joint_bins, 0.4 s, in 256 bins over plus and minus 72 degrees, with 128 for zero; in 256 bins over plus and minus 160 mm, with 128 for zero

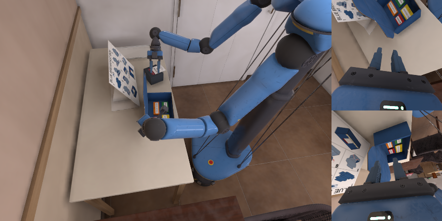R joints 8 27 75 41 -106 -88, 584 -145 211, -4 64 -77, -100 -2 3, 36. L joints 27 26 95 41 -115 42, 569 317 300, 26 -54 -80, -69 48 -55, 29. Torso joints 776. Base. Camera 463 743 1002, 3 -59 -80, -100 -8 3

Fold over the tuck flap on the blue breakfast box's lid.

129 157 76 132 136 106 96 129 133 103 154 129 157 78 128 128 128 128
